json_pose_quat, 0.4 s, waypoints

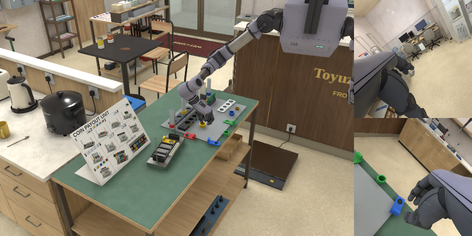R 352 -447 145, 0 1 -100, -8 100 1, 23, tips 15 28 124, 22 66 125, 5 66 125, -11 40 66, -27 38 59. L 470 294 367, 34 -3 -94, -94 -3 -33, 96, tips 15 12 123, 26 -105 124, 5 -106 125, -16 -106 122, -40 -102 103. Base. Camera 1772 20 1116, -77 -35 -53, -40 92 -3
{"right": {"position": [0.352, -0.447, 0.145], "rotation": [0.000, -0.039, 0.999, 0.007], "gripper": 0.023, "thumb": [0.015, 0.028, 0.124], "index": [0.022, 0.066, 0.125], "middle": [0.005, 0.066, 0.125], "ring": [-0.011, 0.040, 0.066], "little": [-0.027, 0.038, 0.059]}, "left": {"position": [0.470, 0.294, 0.367], "rotation": [0.107, -0.704, 0.690, -0.134], "gripper": 0.096, "thumb": [0.015, 0.012, 0.123], "index": [0.026, -0.105, 0.124], "middle": [0.005, -0.106, 0.125], "ring": [-0.016, -0.106, 0.122], "little": [-0.040, -0.102, 0.103]}, "base": [0.000, 0.000, 0.000]}

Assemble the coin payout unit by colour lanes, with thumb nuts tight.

{"right": {"position": [0.354, -0.426, 0.117], "rotation": [0.002, -0.043, 0.999, 0.003], "gripper": 0.024, "index": [0.022, 0.067, 0.125]}, "left": {"position": [0.470, 0.293, 0.367]}}
